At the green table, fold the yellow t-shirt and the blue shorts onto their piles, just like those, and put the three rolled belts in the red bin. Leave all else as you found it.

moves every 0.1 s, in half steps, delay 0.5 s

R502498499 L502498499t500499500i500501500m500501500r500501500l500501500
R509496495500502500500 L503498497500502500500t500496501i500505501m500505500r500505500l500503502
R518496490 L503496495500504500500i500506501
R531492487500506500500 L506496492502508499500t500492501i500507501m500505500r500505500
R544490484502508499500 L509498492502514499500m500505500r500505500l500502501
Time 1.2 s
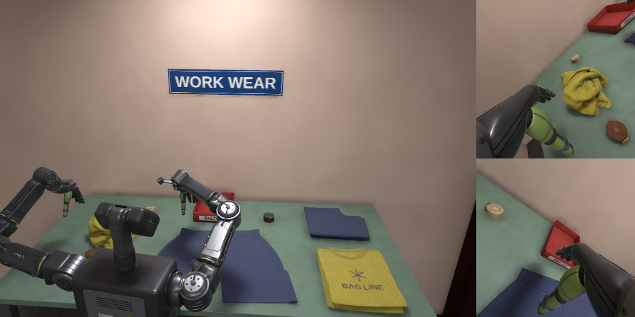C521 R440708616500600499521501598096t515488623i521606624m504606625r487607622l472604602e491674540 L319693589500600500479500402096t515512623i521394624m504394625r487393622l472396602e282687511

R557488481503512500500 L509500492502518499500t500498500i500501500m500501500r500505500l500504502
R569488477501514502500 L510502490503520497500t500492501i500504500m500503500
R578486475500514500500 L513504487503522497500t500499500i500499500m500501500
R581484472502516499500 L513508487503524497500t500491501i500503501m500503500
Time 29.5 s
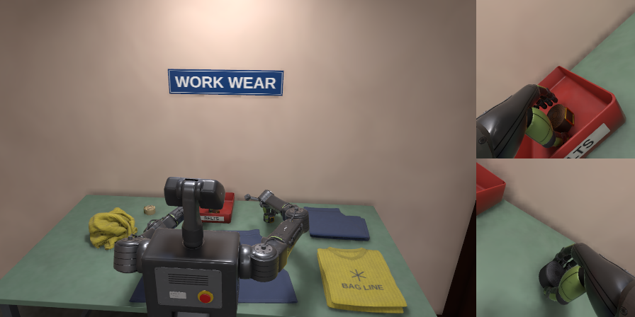C521 R541743650505599513531486594049t515515625i521579625m503579625r488571622l472573609e558685548 L468742661508596528473529408067t515494625i521412626m504412625r488412622l472410609e414709563

R495452494t501522496i499486498m500492498 L490444498
R492454496504496499500t501521496 L478438495
R482458500509492498500i499487498 L462438492t500507500i500493500m500493500r500492500l500493497
R467460504512488498500 L451454491t500508500i500492500
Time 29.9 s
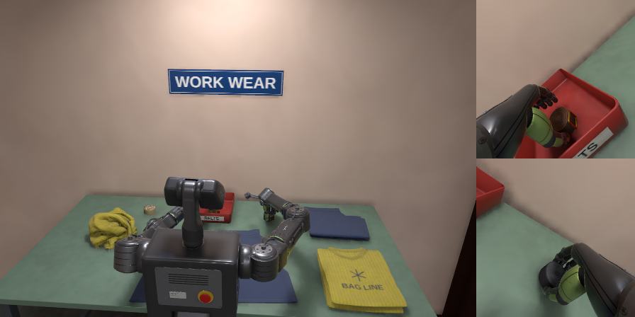C521 R541740649505599513531486594050t515514624i521579625m504578625r488571622l472573609e558683548 L468739661508596528473529408067t515494625i521412626m504412625r488412622l472410609e413708563

R451462507513486497500 L445474493500498500500
R441468510515486496500t501523496i499486498 L444490495498494501500
R435474512515486496500 L442498496497492500500m500499500
R436484511513488497500 L439498498497492500500
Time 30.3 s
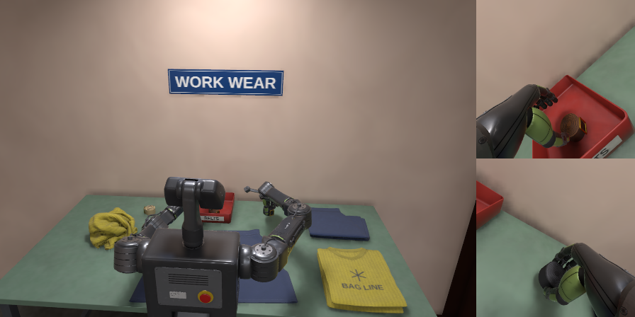C521 R540730649505599515529484594050t515514624i521578625m504578626r488571622l472573609e560679547 L465726661508596528473529408067t515494625i521412626m504412625r488412622l472410609e409703565

R439490511512490498500 L435498499497492500500
R441496513510490500500 L432496499497492500500
R439498514510492500500 L429498499497490500500e461496493
R439498514510494500500 L428498500498490501500
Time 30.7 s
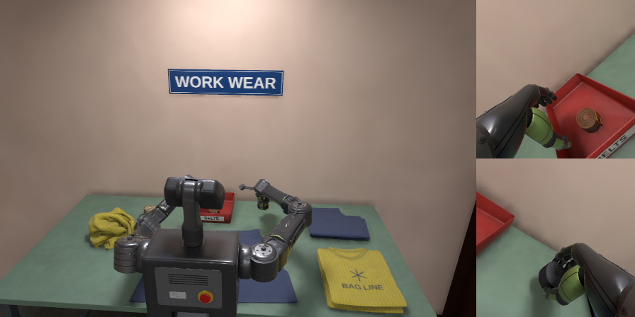C521 R529723652505597525519474595050t515514624i521578625m504578626r488571622l472573609e558677548 L454721660507596528475529408082t515502625i521405626m504405625r488405622l473406607e401704564

R436498514510494500500 L426498501498492501500
R436498514510494500500 L426498501497492500500
R437500515510494500500 L426498504497492500500
R437500515510492500500 L426498504498492501500
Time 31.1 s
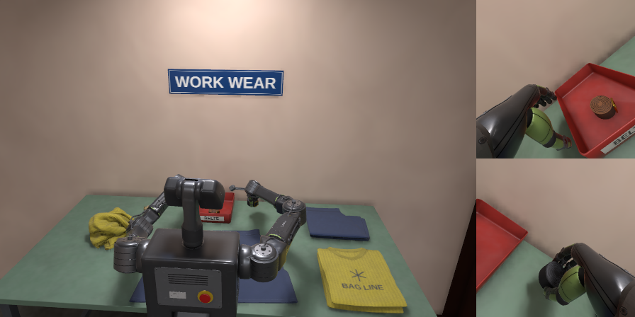C521 R516721655504594533512467594050t515514624i521578625m504578626r488571622l472573609e552678551 L439721660506596526481527406082t515502624i521405626m504405626r488404622l473406607e393705562

R440500516508492501500 L427496506497492500500
R446500513508494501500 L431496508497492500500
R452500514510494500500 L432496509498492501500
R459502513510494500500 L435498509498492501500
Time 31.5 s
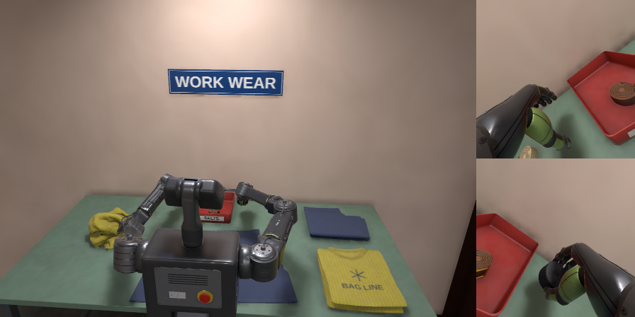C521 R503721659503592540507460591050t515514624i521578625m504578626r488571622l472573609e543680555 L423721661504597525487526404082t515502624i521405626m504405626r488404622l473406607e385704560

R466504512509494498500 L436500511498492501500
R473520512 L439508511500494500500
R479536512503498500500 L442514511500494500500
R488544510 L445518512
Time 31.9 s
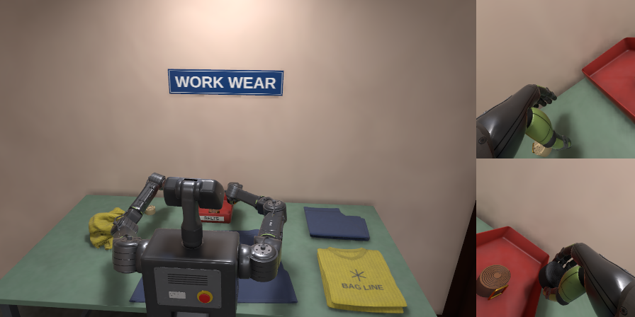C521 R490722663501589546503454589050t515514624i521578625m504578626r488571622l472573609e533682557 L408722663502597523493523403082t515502624i521405626m504405626r488404622l473406607e380703559

R495544504 L449516511498496501500
R500538500 L458514509498496501500
R500530497 L469510507500496500500
R503520497 L477510503
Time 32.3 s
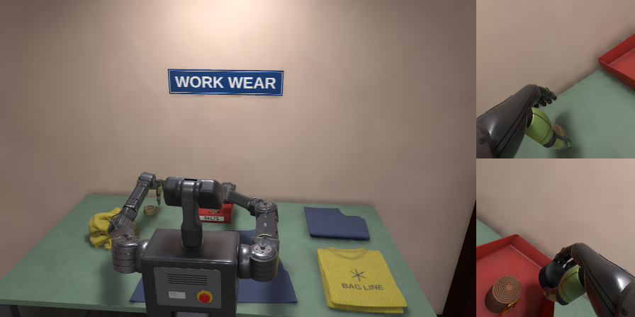C521 R483726667500587550499450587050t515514624i521578625m504578626r488571622l472573609e525686558 L393723665501597522498522403082t515502625i521405626m504405626r488404622l473406607e378701559

R502516496 L483506501
hold
R502500496
hold
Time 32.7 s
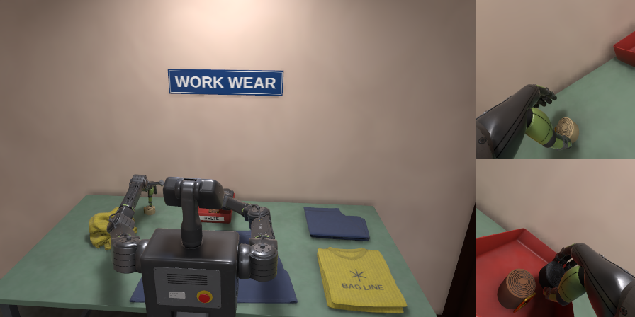C521 R481735669500587550499450587050t515514624i521578625m504578626r488571622l472573609e521691558 L383727668500598521501521402082t515502625i521405626m504405626r488404622l473406607e379698560

hold
R502496496 L502498496500498500500
hold
R503496495
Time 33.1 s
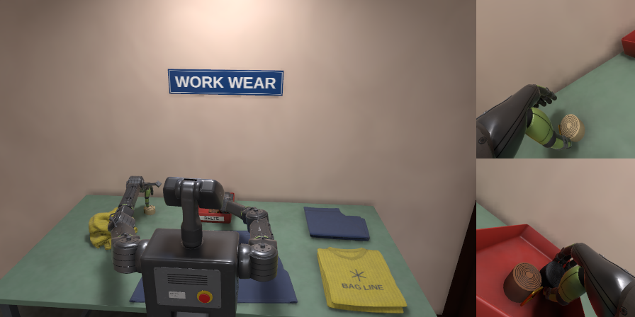C521 R481738669500587550499450587050t515514624i521578625m504578626r488571622l472573609e520693558 L379729669500598521502521402082t515502625i521405626m504405626r488404622l473406607e379697560

hold
R506496495
hold
R502496496
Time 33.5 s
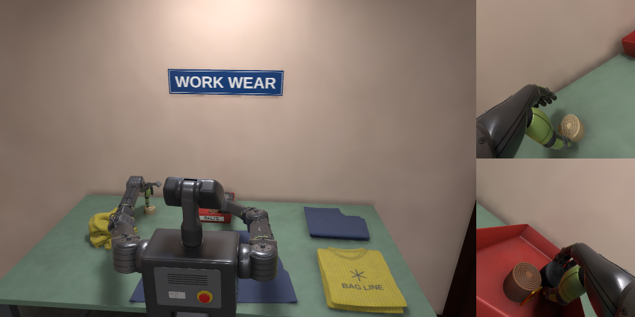C521 R481738669500587550499450587050t515514624i521578625m504578626r488571622l472573609e520693558 L379729669500598521502521402082t515502625i521405626m504405626r488404622l473406607e379698560

hold
R502498496t500522496m501492498
R502502496
R502506496
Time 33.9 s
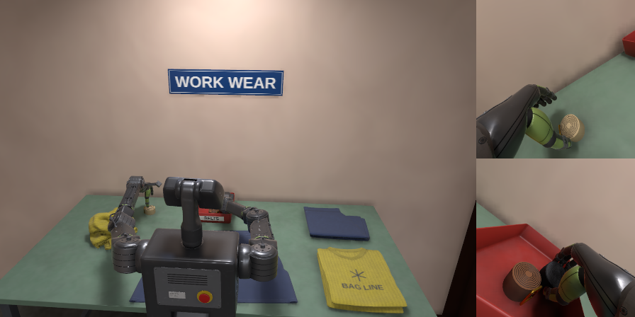C521 R482738669500587550499450587050t515514624i521578625m504578626r488571622l472573609e521693558 L379729669500598521502521402082t515502625i521405626m504405626r488404622l473406607e379698560

R500506497
R502506496
R502506496
R502506496
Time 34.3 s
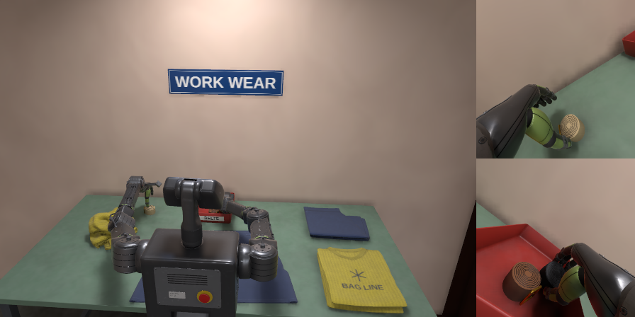C521 R481738669500587550499450587050t515514624i521578625m504578625r488571622l472573609e520693558 L379729669500598521502521402082t515502625i521405626m504405626r488404622l473406607e379698560

R502496496
hold
hold
hold
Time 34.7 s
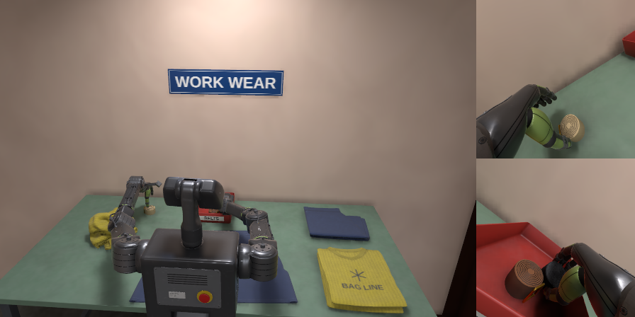C521 R481740669500586550499450586050t515514624i521578625m504578625r488571622l472573609e519694558 L379729669500598521502521402082t515502625i521405626m504405626r488404622l473406607e379698560

hold
hold
Rt501516498i499490499m501494499 L502502496t500499500r500501500l499498499
Rt500505500i500497500m500498500 L503506495t500494501i500502500m500501500
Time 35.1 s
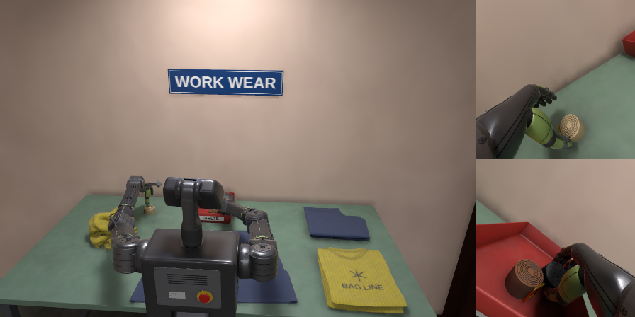C521 R481740669500587550499450587050t514514624i521579626m504578625r488571622l472573609e519694558 L379729669500598521502521402082t515502625i521405626m504405626r488404622l473406607e379698560

Rt500499500i500501500m500501500r500501500l500501500 L505512493t500499500i500499500m501500500
Rt500497500i500503500m500503500r500504500l500504500 L505516493t500494501i500502501m500502500
Rt500495500i500505500m500505500r500507500l500507500 L503518495t500503500i500499500m500500499
Rt500492500i500509500m500509500r500516500l501514500 L503518495t500496500i500503500m500501500
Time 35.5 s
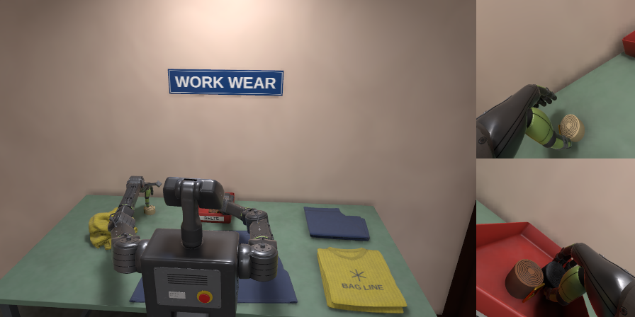C521 R481740669500587550499450587050t514514624i521579626m504578625r488571622l472573609e519694558 L379730669500598521502521402082t515502625i521405626m504405626r488405622l473406607e379698560

Rt501495500i500506500m500506500r500513500 L503520495t500491500i500505500m500502500
Rt501496500r500509500 L502518496t501483500i499509500m500504500
Rt501497500l500501500 L503518497t500505499i500498499m500499500
Rt501496500i500499500l500501500 L503518497
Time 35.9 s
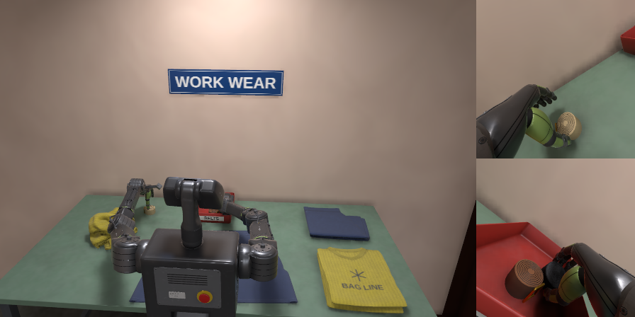C521 R481740669500587550499450587057t514510624i521582626m504582626r488574622l472576609e519694558 L380733669500598521502521402077t515498625i521406626m504406625r488405622l473407608e379700559

L503520497
L502518499i500498500
Rl499501500 L502514499
L502508499
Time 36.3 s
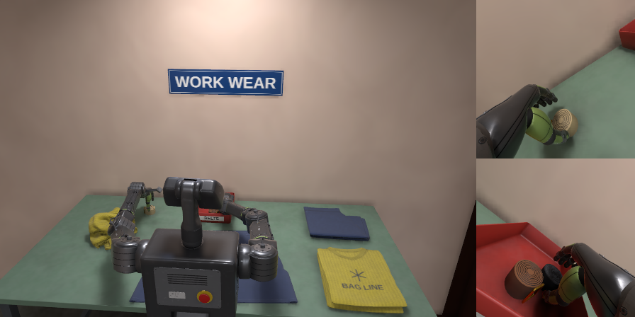C521 R481740669500587550499450587065t515508624i521588626m504588626r488587622l473588609e519694558 L380738668500598521502521402063t516488625i521412626m504409625r488405622l473407608e379702559

R502500496t501496500
hold
hold
Rt500495499
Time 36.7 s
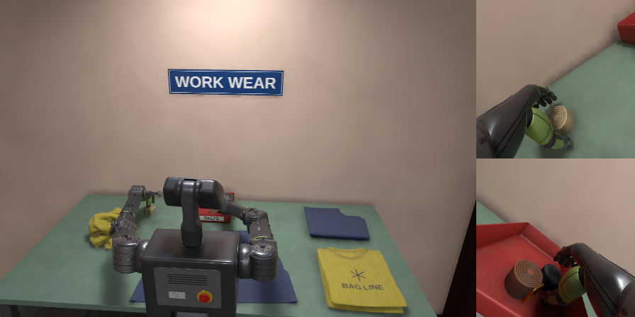C521 R481740669500587550499450587065t515507625i521587626m504588626r488587622l473589609e519694558 L380742669500598521502521402079t515500624i521406625m504406625r488405622l473407608e380703559

L502496496
L506496495
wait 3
R502488496 Lt500487500i500512500m500512500r500512500l500513501
R503472497
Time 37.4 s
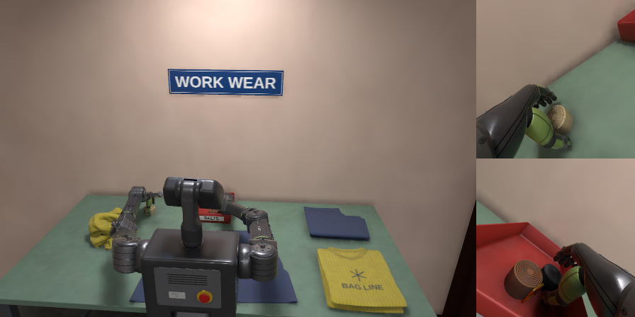C521 R481740669500587550499450587066t515506624i521587626m504588626r488587622l472590609e520694558 L380743669500598521502521402079t515500624i521406625m504406625r488405622l473407608e381704559

R506454498500502503500t500500501 Lt500488500i500511500m500512500r500512500l500512501
R509440492498502501500t500503501 Lt500496500i500506500m500507500r500506500l499500500
R524430482494500499500 Lt500493500i500504500m500502500r500505500l499500500
R541426471490500500500 Lt501482498i500509499m500504499r500504500
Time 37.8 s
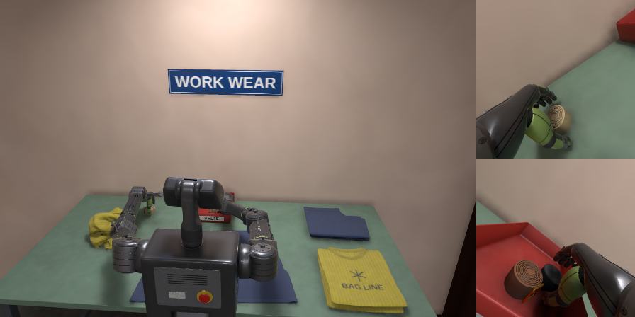C521 R481739669500587550499450587069t515504624i521587626m504588626r488587622l472590609e520693558 L381743668500598521502521402075t515498624i521408626m504408625r488408622l473409609e381704559

R552436462490500500500 Lt502470494i500514498m500507498l500501500
R555448457490498500500 Lt502471493i499515498m500509498
R557456456487498500500 Lt502470493i499518497m500513498r500504500l501504500
R556458454487500500500 Lt501470492i499519496m501515497r500505500l501505500
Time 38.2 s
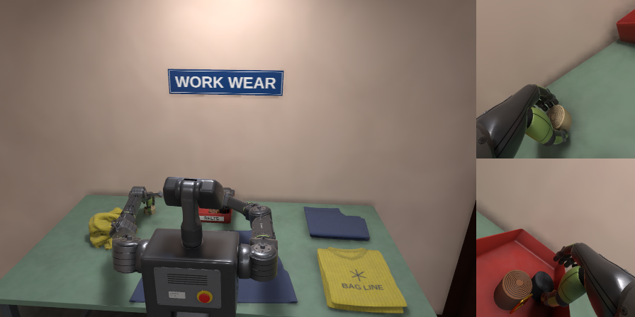C521 R483728667500588548500452588068t515505625i521587626m504588626r488587622l472590609e526686558 L381743669500598521502521402053t515488624i521420625m504419626r488420622l472419610e381704559

R554462453487500500500 Lt501471492r500504499
R556464451487500500500 Lt501472493i499517497m501513498r500504499
R559466449487500500500 L502496496t500474494i499515498m500511498
R560468448489500499500 Lt500475494i499514498r500502500
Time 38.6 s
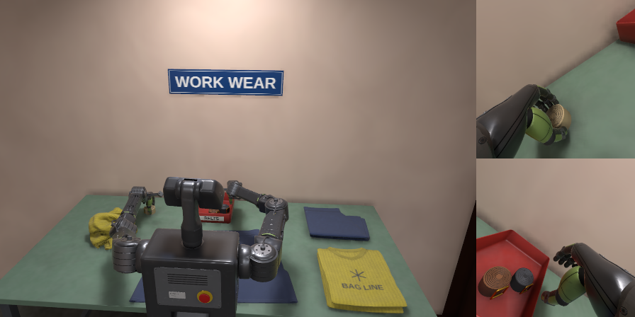C521 R495716659499591541500459591067t515506625i521587626m504588626r488587622l472590609e542677555 L381743668500598521502521402048t516483624i521421625m503418625r488423622l472421609e381704559

R561472445489500499500 Lt500477495i500512498m501510498
R561474442487500500500 Lt500479495i500511498m501509498
R564476439487500500500 Lt499480496
R566480438487500500500 Lt499480497i499510499
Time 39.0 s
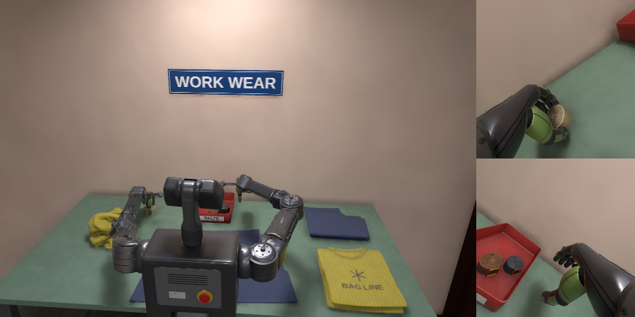C521 R506709649499594533500467594067t515506625i521587626m504588626r488587622l472590609e555671549 L381743668500598521502521402048t516484625i521422625m504420625r487425621l473425609e381704559

R567482434489500499500 Lt499478496i499510499
R566486432489500499500 Lt500477496i499511499
R560488438490500500500 Lt500476495
R554494445490500500500
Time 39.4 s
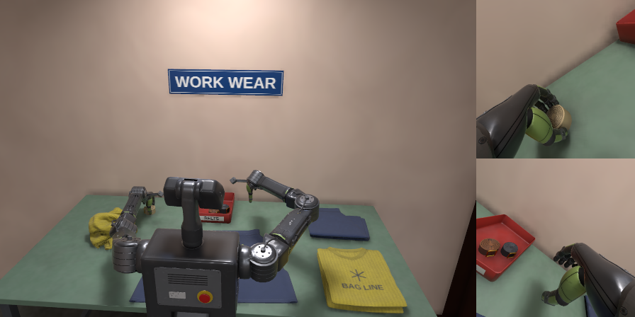C521 R517704638499596526500474596067t515506625i521587626m504588626r488587622l472590609e565668543 L381743668500598521502521402049t516485624i521423625m504420625r487425622l473425609e381704559

R541496458
R530498470494500499500
R514498483 Lt500477496
hold
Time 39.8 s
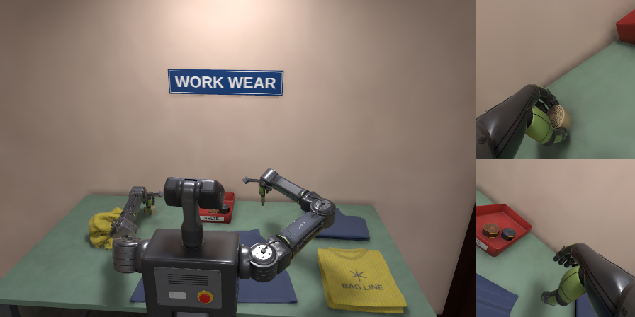C521 R533701623499598518500482598067t515506625i521587626m504588626r488587622l472590609e579666528 L381743668500598521502521402049t515485624i521423626m504420625r487425622l473425609e381704559

hold
hold
hold
hold
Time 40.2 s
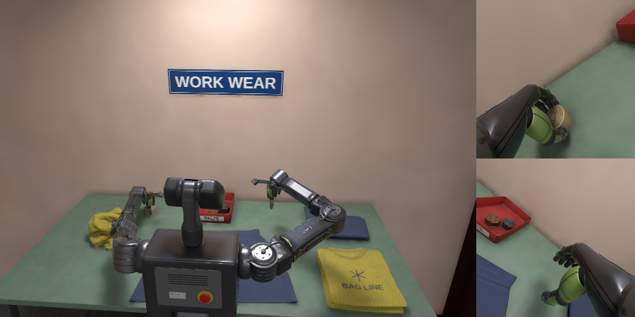C521 R540701616499599514500486599067t515506625i521587626m504588626r488587622l472590609e584667522 L381743668500598521502521402049t515485624i521423626m504420625r487425622l473425609e381704559

R499498498
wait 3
L500486497
L500472497
L500458497
L499452496498500501500
L503450495
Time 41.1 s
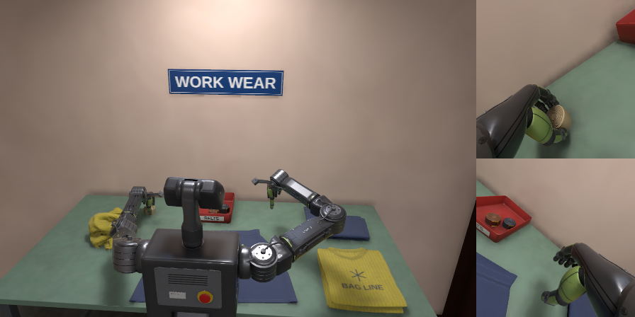C521 R539701616500599514500486599067t515506625i521587626m504588626r488587622l472590609e584667522 L381743668500598521502521402049t515485624i521423626m504420625r487425622l473425609e381704559

L512450495501504502500
L532454495503506500500
L555456494504508499500
L575464490504510499500
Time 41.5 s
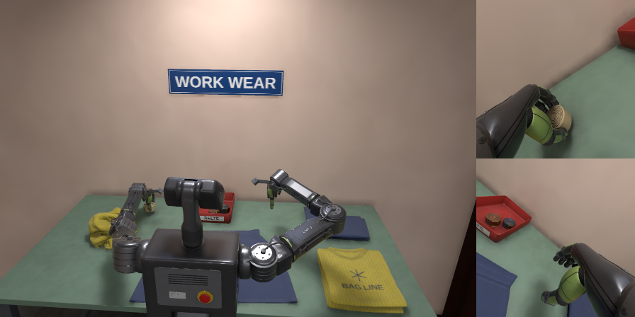C521 R539701616500599514500486599067t515506625i521587626m504588626r488587622l472590609e584667522 L381736668499598521502521402049t515485624i521423626m504420625r487425622l473425609e380701559

L585474490506510501500
L582484492506510501500
L579492495504510499500
R499498498 L577494496504512499500
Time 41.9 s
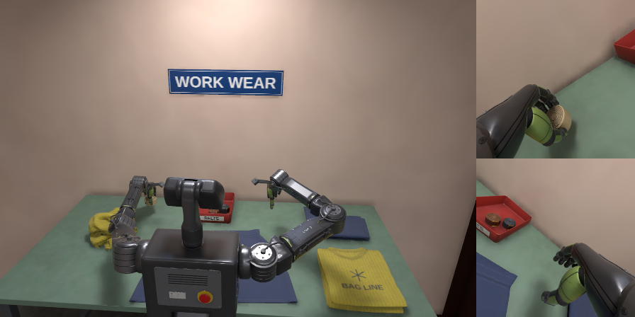C521 R539701616500599514500486599067t515506625i521587626m504588626r488587622l472590609e584667522 L386727668500598522499522402049t515485624i521423626m504420625r487425622l473425609e380699560

L580496496506512498500e524504507
L583498497506512498500
L586498497506512498500
L585500500506512498500
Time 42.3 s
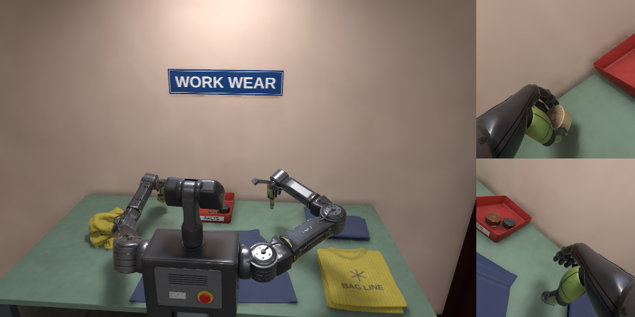C521 R540701616499599514500486599067t515506625i521587626m504588626r488587622l472590609e584667522 L405723667502597526491526404049t515485624i521423626m504420625r487425622l473425609e384702561

L584500501506512498500
L579498502507512499500
L575498503507512499500
L571500504506512498500
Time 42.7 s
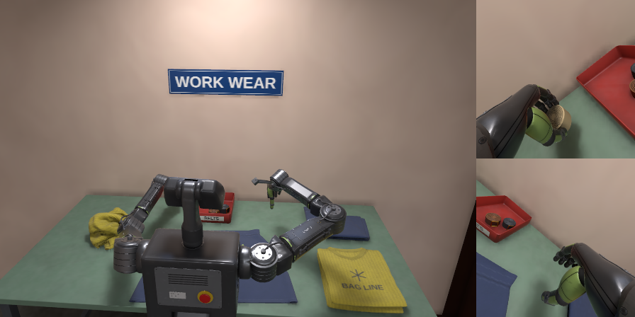C521 R539701616499599514500486599067t515506625i521587626m504588626r488587622l472590609e584667523 L423723667506595530483530406049t515485624i521423626m504420625r487425622l473425609e390704562

L563500505506512498500
L552502506506510498500
L542508507504508499500
L533530509503506500500
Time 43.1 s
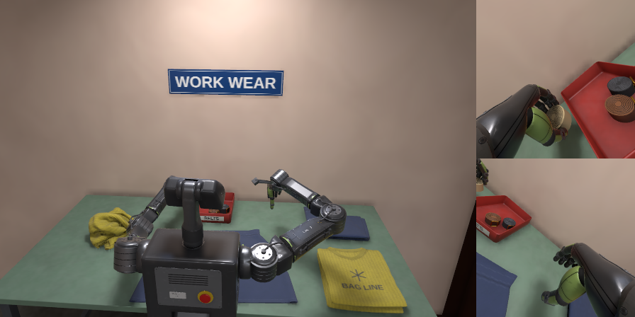C521 R540701616499599514500486599067t515506625i521587626m504588626r488587622l472590609e584667523 L441723668509594533475534410049t515485624i521423626m504420625r487425622l473425609e399704564

L523552509
L509556505502500499500
L502546499
L497532497
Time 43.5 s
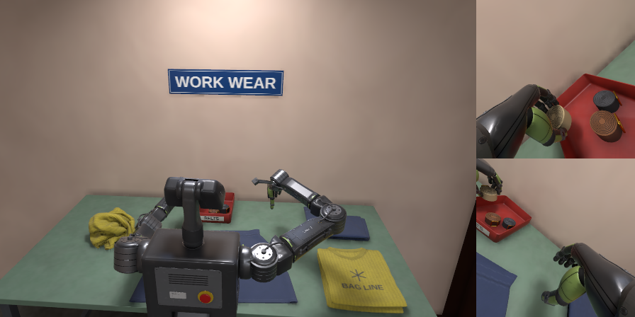C521 R540701616499599514500486599067t515506625i521587626m504588626r488587622l472590609e584667523 L454725670513593535469538413049t515485624i521423626m504420625r487425622l473425609e407703565

L497522497
L497510497
hold
hold
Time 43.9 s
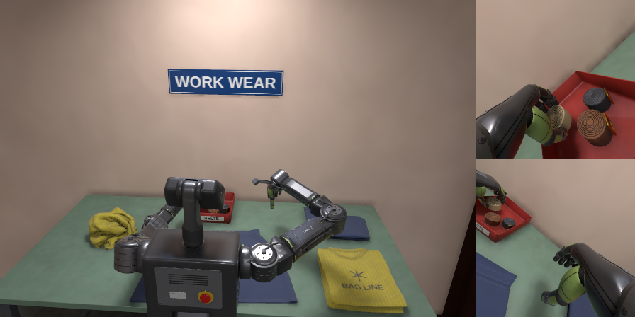C521 R540701616499599514500486599067t515506625i521587626m504588626r488587622l472590609e584667523 L457736672514592536468539414049t515485624i521423626m504420625r487425622l473425609e412705564

hold
hold
L496496498
L493498498
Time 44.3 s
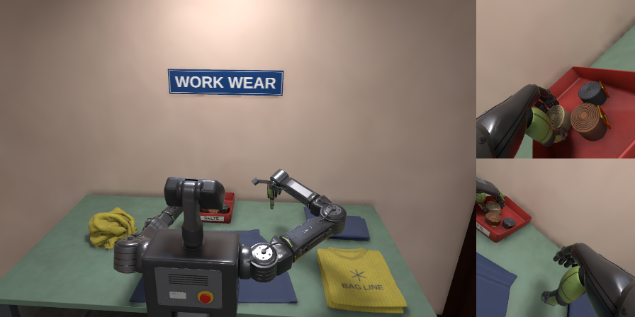C521 R540701616499599514500486599067t515506625i521587626m504588626r488587622l472590609e584667523 L457739672514592536468539414049t515485624i521423626m504420625r487425622l473425609e412706564

hold
hold
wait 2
L499500496
L499502496
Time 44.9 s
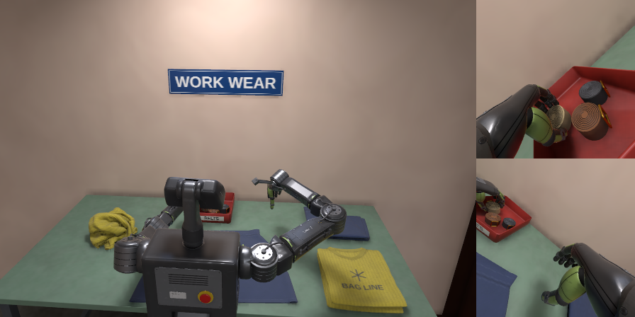C521 R540701616499599514500486599067t515506625i521587626m504588626r488587622l472590609e584667523 L456740672514592536468539414049t515485624i521423626m504420625r487425622l473425609e412706564

L499502496
L499502496
L499502496
L500502497
L499502498
L497502497
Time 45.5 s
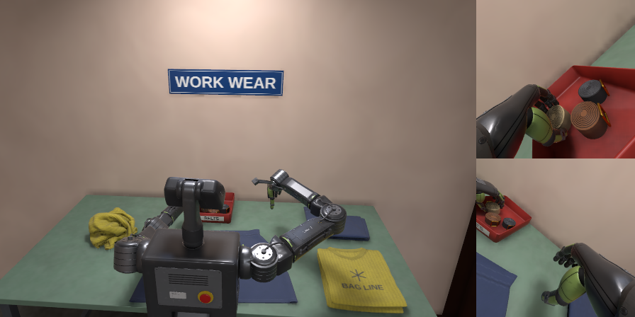C521 R540701616499599514500486599067t515506625i521587626m504588626r488587622l472590609e584667523 L457740672514592536468539414049t515485624i521423626m504420625r487425622l473425609e412706564

L499504496
L497498497
hold
hold
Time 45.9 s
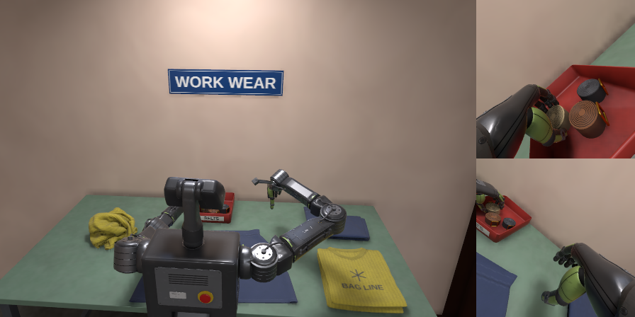C521 R540701616499599514500486599067t515506625i521587626m504588626r488587622l472590609e584667523 L457741672514592536468539414049t515485624i521423626m504420625r487425622l473425609e413706564

hold
hold
hold
Lt500489498i499506499m500504499r501501500
Lt500501500i500501500m500501500r500501500
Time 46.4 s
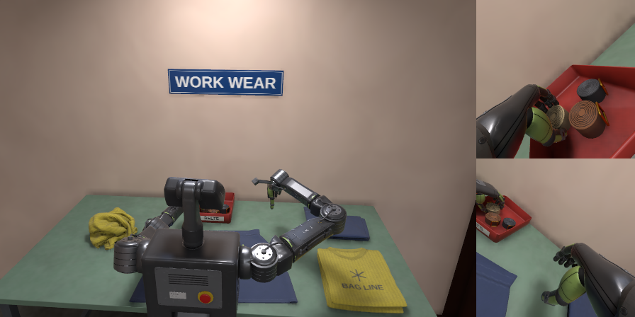C521 R540701616499599514500486599067t515506625i521587626m504588626r488587622l472590609e584667523 L457741672514592536468539414050t515486624i521422626m504419625r487425622l473425609e413706564

Lt500502500i500498500m500498500r500498500l500498500
Lt500504500i500496500m500496500r500495500l500495500
Lt500508500i500491500m500492500r500492500l500487500
Lt500507500i500492500m500492500r500489500
Lt500504500i500495500m500498500r500493500
Lt501500500i500499500
Lt500499500i500501500l500499500
Lt500499500
hold
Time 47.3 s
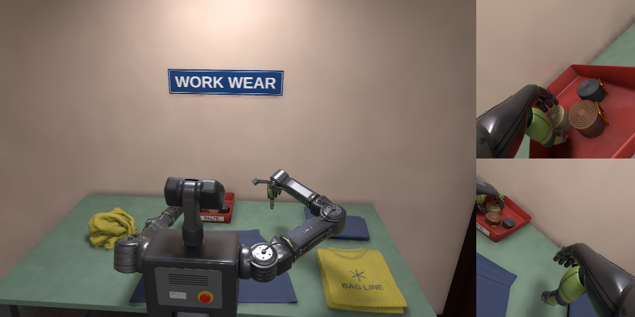C521 R540701616499599514500486599067t515506625i521587626m504588626r488587622l472590609e584667523 L457741672513592536468539414062t515492624i521416626m503413625r487419622l473415610e413707564

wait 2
Le494490502
Le487482506
Le487480506
Le489478506
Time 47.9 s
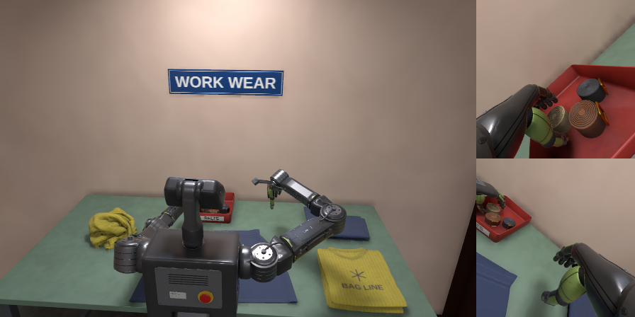C521 R540701616499599514500486599067t515506625i521587626m504588626r488587622l472590609e584667523 L457741672514592536468539414065t515493624i521414626m504413625r487414622l473411609e413707564

Le491478505
L497498497e493480504
Le495482504
Le495478504
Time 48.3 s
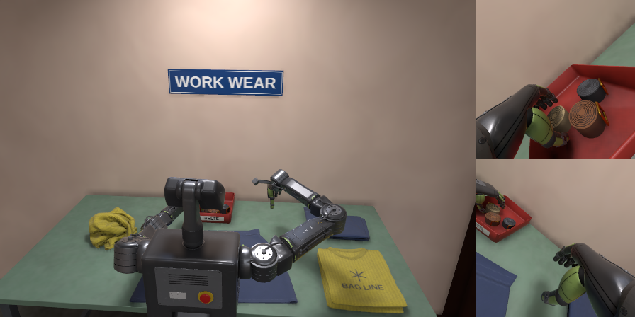C521 R540701616499599514500486599067t515506625i521587626m504588626r488587622l472590609e584667523 L457741672514592536468539414065t515493624i521414626m504413625r487414622l473411609e410704564

hold
hold
hold
R496498501t500509500i500491500m500489500r500490500l500490500 L498488494
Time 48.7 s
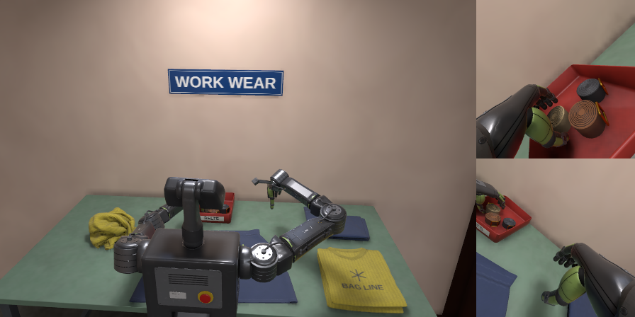C521 R540701616499599514500486599067t515506625i521587626m504588626r488587622l472590609e584667523 L457741672514592536468539414065t515493624i521414626m504413625r487414622l473411609e408700566

R493500504t500511500i500490500m500488500r500488500l500489500 L498476494
R487504506t500510500i500490500m500488500r500488500l500490500 L496464495
R484506508497502500500t500509500i500494500r500495500 L496454495e491476505
R480506514t500503500i500495500m500496500r500496500l500496500 L496440493e485470504
R477508516t500503500 L496430485t500494500i500505500m500506500r500506500l500504500e477470503
